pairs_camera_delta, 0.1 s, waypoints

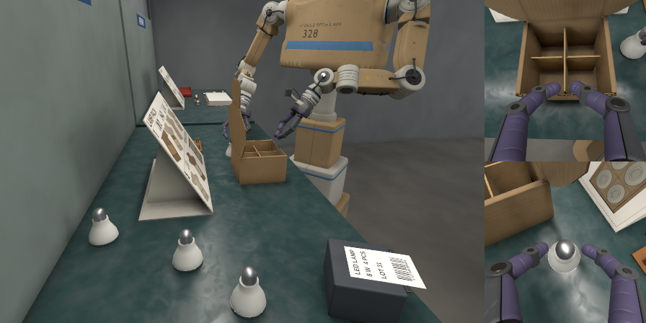R -35 -100 1114, -23 93 -30, -95 -14 29, 42, tips 0 -30 146, 0 29 147. L 130 -93 958, -64 76 12, -22 -33 92, 11, tips 0 14 146, 0 -13 146. Base. Camera 422, 2 -92 -39

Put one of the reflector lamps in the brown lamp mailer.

R: position x=-1 y=+8 z=-3 rotation rx=-0.1 ry=-0.6 rz=-0.2 grip=+1 thumb thumb_x=+0 thumb_y=+0 thumb_z=+0 index index_x=+0 index_y=+1 index_z=+0 | L: position x=+0 y=+0 z=+0 grip=-1 index index_x=+0 index_y=+0 index_z=+0 | base forward=+0 left=+0 turn_left=+0.0
